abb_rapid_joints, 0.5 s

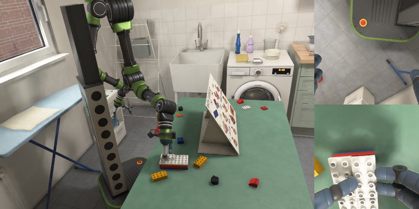R joints 88 0 90 -31 -59 -132, 44 -667 913, -4 -4 -100, 60 80 -5, 21, tips 0 -20 129, 12 19 130, -12 19 130. L joints 0 -29 79 0 -87 0, 103 219 722, 4 0 -100, -100 0 -4, 126, tips 0 75 145, 12 -74 147, -12 -74 147. Torso joints 802. Base. Camera -340 -1459 1627, 37 81 -44, 88 -46 -11
T_ROB_R: MoveAbsJ [87.8,0.1,90.1,-30.7,-58.5,-132.1], vmax, fine, tool0;
T_ROB_R: g_MoveTo 21.1;
T_ROB_R: Set_thumb [0.0,-19.7,128.6];
T_ROB_R: Set_index [11.5,18.6,130.4];
T_ROB_R: Set_middle [-11.5,18.5,130.4];
T_ROB_L: MoveAbsJ [-0.1,-29.2,78.6,0.2,-87.2,-0.3], vmax, fine, tool0;
T_ROB_L: g_MoveTo 126.1;
T_ROB_L: Set_thumb [0.0,75.2,145.4];
T_ROB_L: Set_index [11.5,-74.0,146.6];
T_ROB_L: Set_middle [-11.5,-74.0,146.6];
Set_torso [802.2];
Set_base [0.0,0.0,0.0];

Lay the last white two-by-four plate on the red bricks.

T_ROB_R: MoveAbsJ [87.8,0.0,90.3,-30.7,-58.7,-132.1], vmax, fine, tool0;
T_ROB_R: g_MoveTo 21.5;
T_ROB_R: Set_thumb [0.0,-20.8,128.5];
T_ROB_R: Set_index [11.5,19.5,130.3];
T_ROB_R: Set_middle [-11.5,19.4,130.2];
T_ROB_L: Set_index [11.5,-74.1,146.5];
T_ROB_L: Set_middle [-11.5,-74.1,146.5];
Set_base [0.0,-0.1,0.0];
